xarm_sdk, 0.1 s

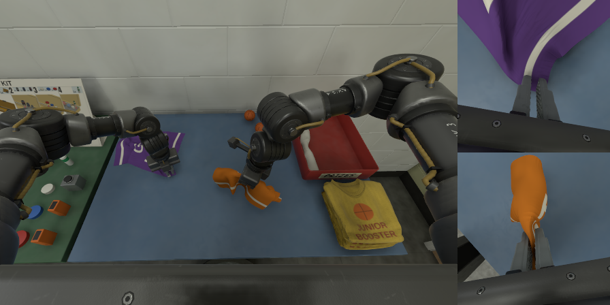R 405 -52 965, 9 21 -97, 92 -39 0, 6. L 520 251 814, 0 0 -100, 42 -91 0, 10. Base. Head 0 54. Camera 123 0 1510, 58 0 -81, 0 -100 0
right.set_servo_cartesian([405.5, -52.4, 965.3, 179.7, -13.2, 67.2])
right.set_gripper_position(49)
left.set_servo_cartesian([520.1, 250.5, 813.6, -179.8, -0.2, 24.5])
left.set_gripper_position(76)
base.move(0.0, 0.0, 0.0)
head.move(-0.1, 54.4)

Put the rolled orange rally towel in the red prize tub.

right.set_servo_cartesian([421.4, -80.2, 971.2, 179.5, -12.7, 61.8])
right.set_gripper_position(50)
left.set_servo_cartesian([514.4, 246.1, 811.6, -179.9, -0.3, 25.7])
left.set_gripper_position(78)
base.move(-0.2, 0.0, 0.0)
